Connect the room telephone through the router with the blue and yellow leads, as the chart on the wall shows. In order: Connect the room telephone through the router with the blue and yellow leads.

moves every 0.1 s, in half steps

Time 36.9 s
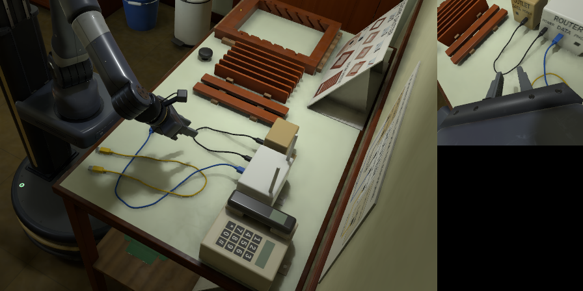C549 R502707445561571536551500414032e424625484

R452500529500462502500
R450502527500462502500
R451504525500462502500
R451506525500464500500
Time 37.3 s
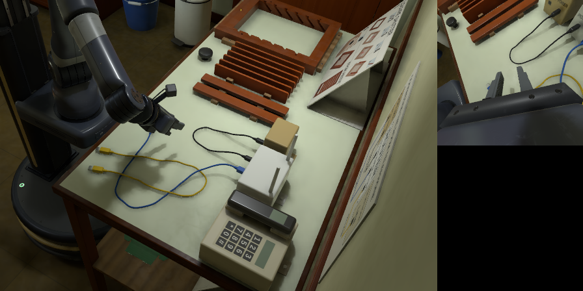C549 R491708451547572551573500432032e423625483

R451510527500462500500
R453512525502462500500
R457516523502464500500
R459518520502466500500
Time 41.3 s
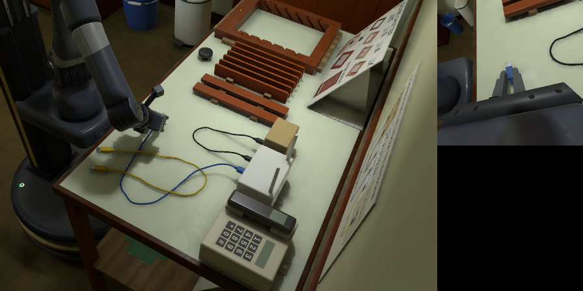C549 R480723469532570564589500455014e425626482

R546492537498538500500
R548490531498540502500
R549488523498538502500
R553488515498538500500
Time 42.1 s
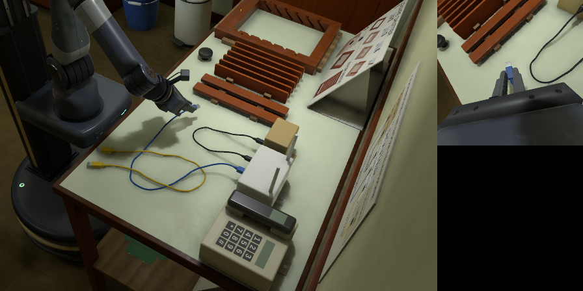C549 R504718477560572535550500413014e419622497

R562482490500538500500
R561482488500540500500
R561482486500540498500
R559482484498538498500
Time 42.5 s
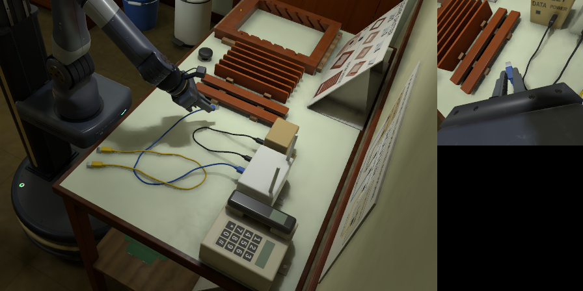C549 R517715474568572516523501403014e420622499

R559484482498538498500
R557484481500538498500
R557482479500540498500
R557482477500540498500
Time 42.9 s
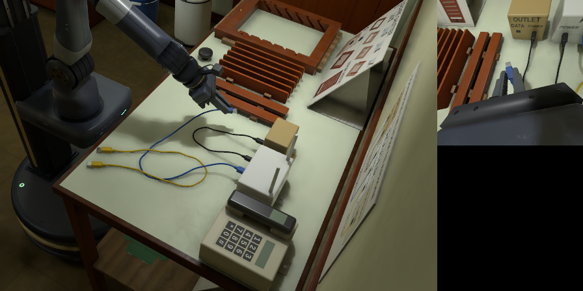C549 R530711470570571495494500400014e424623500

R551486477500536496500
R547492477500534496500
R543496477500532498500
R539500478500530498500
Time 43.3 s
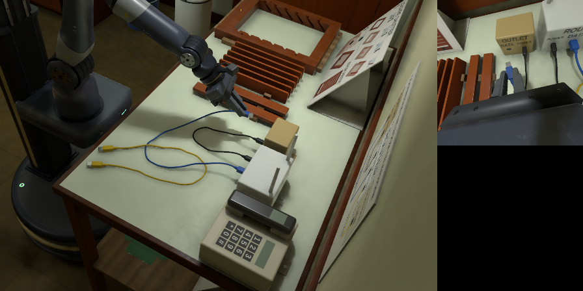C549 R541709466568570478469500405014e432624499

R531504480500526498500
R523506485500520498500
R513506489500514500500
R508502494498510500500
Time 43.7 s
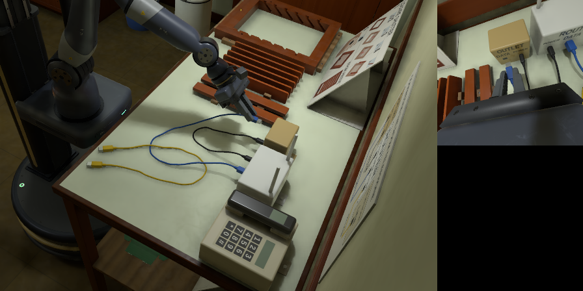C549 R547710463565569468455500411014e439627499

R504500496
hold
hold
hold
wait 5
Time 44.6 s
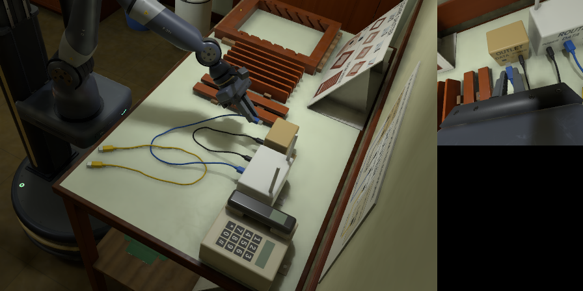C549 R548711462564569466453500412014e440627499

R502506502
R508512502
R516524503
R522532505
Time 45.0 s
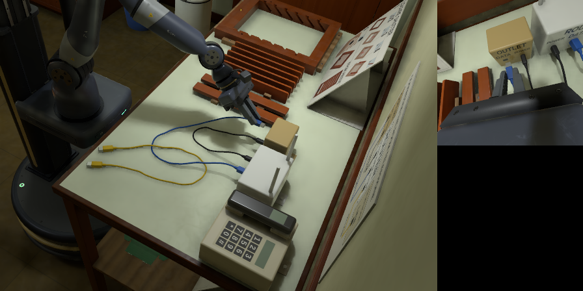C549 R550715463564569466453500412014e443628499

R524532503
R522524497
R518516493
R514508493
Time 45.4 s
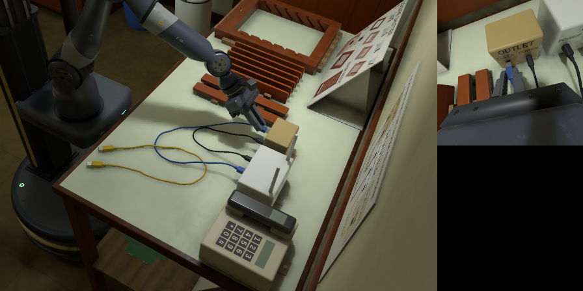C549 R555720462564569466453500412014e449632498

R512502493
R512500491
R512500491
R512500493
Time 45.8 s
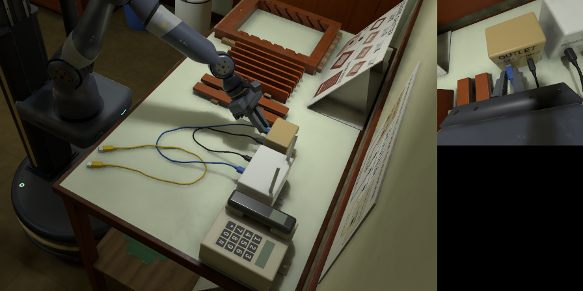C549 R558720461564569466453500412014e452633497

R508500496
hold
R506500496
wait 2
R512500493
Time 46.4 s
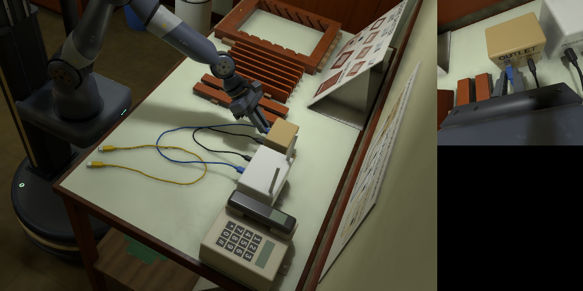C549 R558720461563570466453500412014e452633497

R517500489
R519500489
R517500491
R517500489
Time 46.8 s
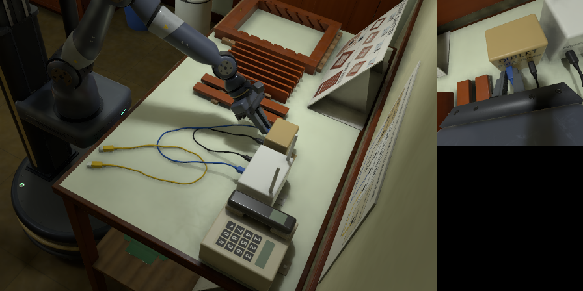C549 R559720460563570466453499412014e453634496

R516500491
R510500493
R504500498
R500500500500500496500
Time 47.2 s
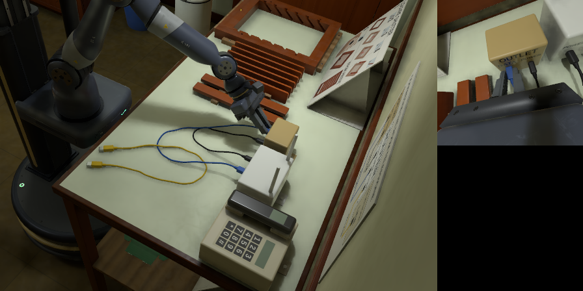C549 R559720460563569466453500412014e453634496

R496500500
hold
hold
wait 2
R498498500500500500518
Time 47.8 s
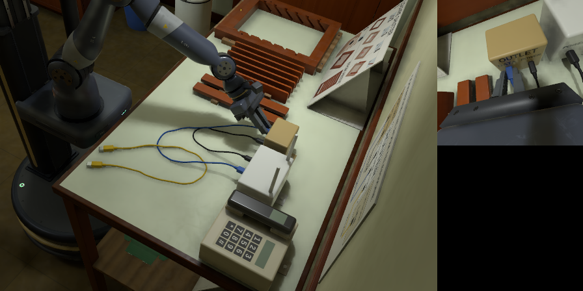C549 R559720460564569466453500412014e453633496

hold
hold
R498498500
hold
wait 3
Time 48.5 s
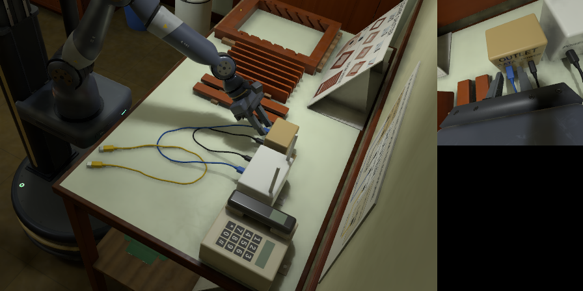C549 R559720460564569466453500412032e452633496

R492488502
R484474505500502500500
R475462510500512500500
R467456512500522500500
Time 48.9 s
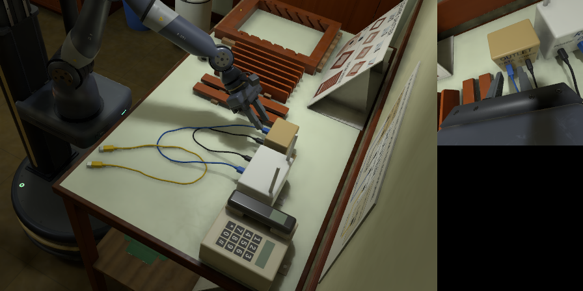C549 R555714462562569462448500415032e448631498

R462460508500530500500
R458468502500536500500
R454478495500538500500
R451488489500538500500
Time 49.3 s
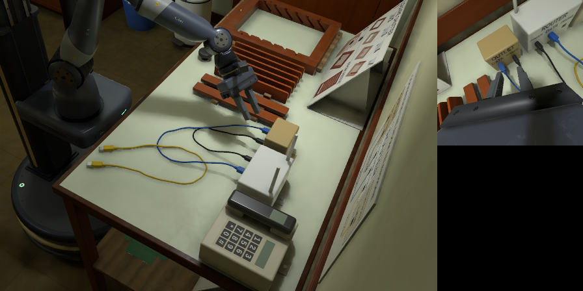C549 R545708462550569448427501431032e443628502

R449492485500538500500
R447496483500538502500
R445498481500538502500
R445498481500538500500
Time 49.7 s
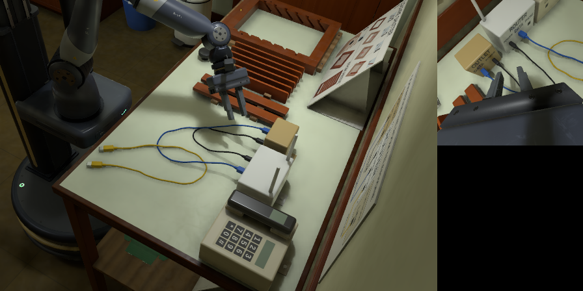C549 R534708459533570436411500455032e441627504

R445498481500538500500
R445500483500538502500
R445500483502536502500
R443500483502538500500
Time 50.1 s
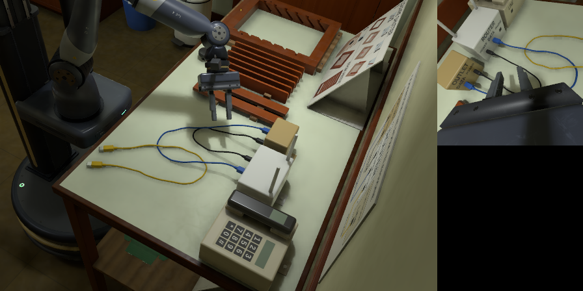C549 R522708455513570430402500482032e440627504

R443498483500538500500
R445500483500538500500
R443500483500538500500
R443500485502538500500
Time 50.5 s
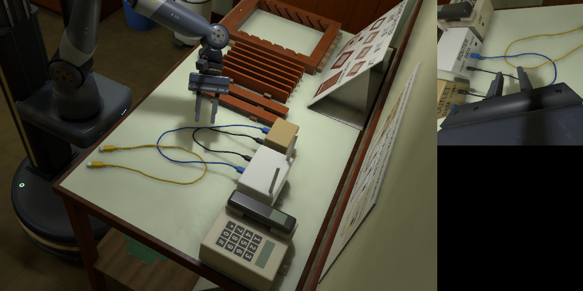C549 R510708451493571430401501511032e440627503

R443498485502538500500
R445498485500538500500
R445500487500538502500
R445500487502538502500
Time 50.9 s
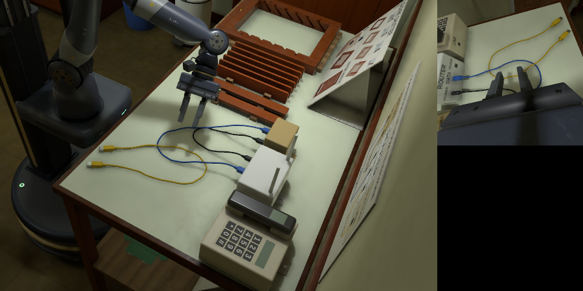C549 R498708449473571435408500539032e440627501

R445498487502538500500
R445498487500536498500
R445498487500538500500
R445500489500538500500
